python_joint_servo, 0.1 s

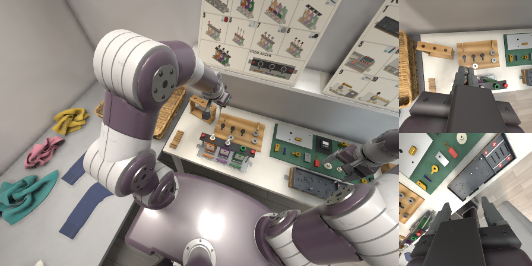R joints 33 21 18 104 1 37 -1, 376 -394 216, 0 1 -100, -53 -85 -1, 74. L joints -11 -4 31 110 7 13 -11, 465 106 300, 48 -12 -87, -25 -97 -1, 10. Torso joints 762. Base. Camera 5 23 822, 47 19 -86, 36 -93 0
right.servo_j([0.580, 0.367, 0.318, 1.809, 0.011, 0.649, -0.026])
right.gripper.move(0.074)
left.servo_j([-0.185, -0.072, 0.542, 1.922, 0.127, 0.229, -0.186])
left.gripper.move(0.010)
torso.move(0.762)
base.move(0.000, 0.000, 0.000)

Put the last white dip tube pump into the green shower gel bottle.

right.servo_j([0.580, 0.367, 0.317, 1.808, 0.012, 0.648, -0.027])
left.servo_j([-0.322, -0.106, 0.538, 1.961, 0.130, 0.256, -0.179])
left.gripper.move(0.000)
